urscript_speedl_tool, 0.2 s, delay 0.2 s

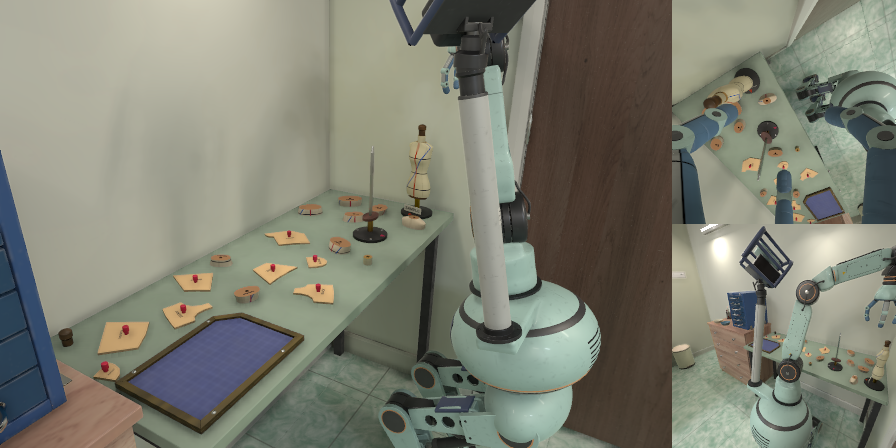R 359 194 1467, 1 100 -1, 1 -1 -100, 96, tips 0 -60 146, 47 27 146, -47 27 147. Base. Camera 631, 0 39 92, 100 0 0

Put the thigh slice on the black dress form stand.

speedl(in_tool([-0.186, -0.211, 0.082, -0.03, -0.02, -1.17]), a=5)
rq_move(107)
set_thumb([0.000, 0.027, -0.004])
set_index([-0.001, 0.002, 0.000])
set_middle([0.001, 0.002, 0.000])
set_base([0.000, 0.000, 0.00])
